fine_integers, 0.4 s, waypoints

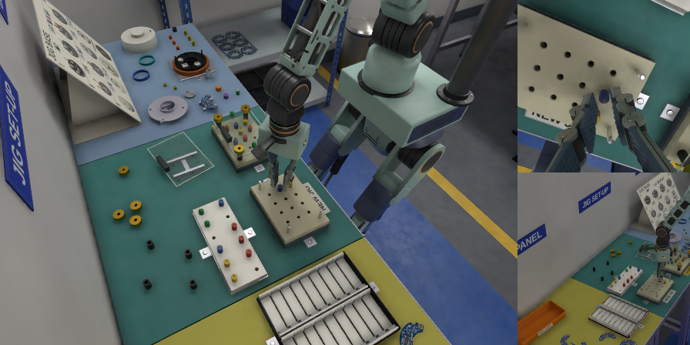R 407 80 72, 0 0 -100, 58 -82 0, 19. Base. Camera 724 527 756, -32 -56 -77, -87 49 0
40665,8046,7222,-29903,-9534,42,1887,0,0,0

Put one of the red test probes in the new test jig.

46895,9496,9349,-29662,-10260,-1,2462,-13,24,1
